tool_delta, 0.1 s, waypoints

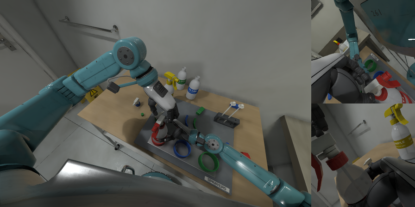R 20 466 199, -93 31 -18, -19 0 98, 60, tips 15 7 124, 22 82 126, 4 82 125. L 21 321 196, 0 100 1, -86 -1 51, 31, tips 15 -23 124, 21 -70 125, 4 -70 125. Base. Camera 1396, 0 78 62, 100 0 0

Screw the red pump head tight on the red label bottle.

R500500500500500500485t499520498i499487499m500493499 L500500502500500501501t501501501i500500500m500499500 B500500500
